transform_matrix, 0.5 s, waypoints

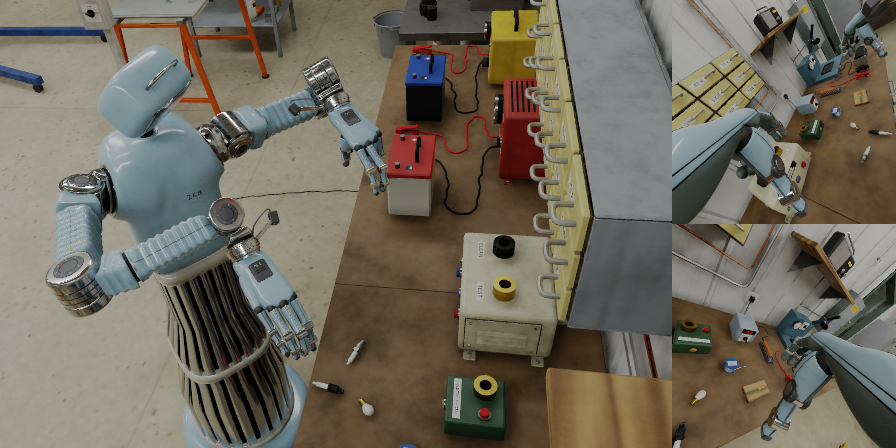R 555 34 347, 0 0 -100, 100 0 0, 108, tips 16 23 126, 25 155 127, 7 155 127, -11 156 122, -28 156 103. L 327 377 408, 0 0 -100, -100 0 0, 108, tips 16 -23 127, 26 -155 127, 6 -155 127, -11 -64 76, -22 -61 69. Camera 1280 -236 1283, -65 36 -67, 56 82 -10
right matrix: -0.001 1.000 -0.001 0.555 1.000 0.001 0.000 0.034 0.000 -0.001 -1.000 0.347; gripper: 0.108; thumb: 0.016 0.023 0.126; index: 0.025 0.155 0.127; middle: 0.007 0.155 0.127; ring: -0.011 0.156 0.122; little: -0.028 0.156 0.103
left matrix: 0.000 -1.000 0.000 0.327 -1.000 0.000 0.000 0.377 0.000 0.000 -1.000 0.408; gripper: 0.108; thumb: 0.016 -0.023 0.127; index: 0.026 -0.155 0.127; middle: 0.006 -0.155 0.127; ring: -0.011 -0.064 0.076; little: -0.022 -0.061 0.069

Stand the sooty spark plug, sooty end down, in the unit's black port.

right matrix: -0.001 1.000 -0.001 0.556 1.000 0.001 0.000 0.034 0.000 -0.001 -1.000 0.346
left matrix: -0.106 -0.994 -0.002 0.347 -0.994 0.106 0.000 0.345 0.000 0.002 -1.000 0.373; gripper: 0.086; thumb: 0.016 -0.039 0.127; index: 0.026 -0.137 0.128; middle: 0.006 -0.137 0.127; ring: -0.010 -0.063 0.072; little: -0.020 -0.061 0.063
